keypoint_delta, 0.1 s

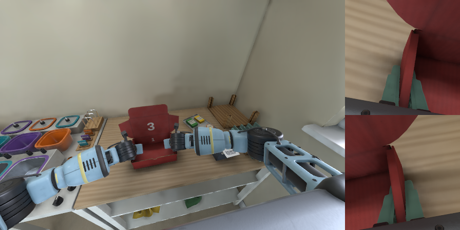R -2 565 455, -13 79 60, 98 0 22, 9. L -221 566 405, -15 79 59, 97 2 23, 10. Base. Camera 1451, 0 61 79, 100 0 0

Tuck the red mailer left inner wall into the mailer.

R501506499501495505492495503 L500522499490497503499496505 B500500500
